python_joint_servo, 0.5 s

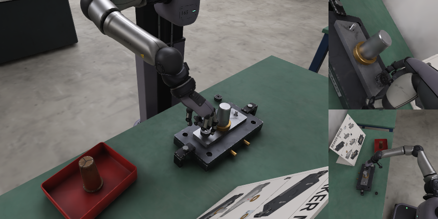R joints 99 64 67 85 -78 -39 -11, 574 -274 68, 0 0 -100, 89 46 0, 34, tips 12 10 104, 13 75 105, 5 36 62, -8 34 55. Torso joints 752. Base. Camera 923 -603 515, -66 40 -64, 52 86 1
arm.servo_j([1.732, 1.115, 1.162, 1.492, -1.359, -0.674, -0.194])
arm.gripper.move(0.034)
arm.move_thumb(0.012, 0.010, 0.104)
arm.move_index(0.013, 0.075, 0.105)
arm.move_middle(0.005, 0.036, 0.062)
arm.move_ring(-0.008, 0.034, 0.055)
torso.move(0.752)
base.move(0.000, 0.000, 0.000)

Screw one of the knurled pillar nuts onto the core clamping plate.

arm.servo_j([1.731, 1.129, 1.164, 1.487, -1.346, -0.678, -0.219])
arm.gripper.move(0.019)
arm.move_index(0.012, 0.063, 0.105)
arm.move_middle(0.005, 0.037, 0.062)
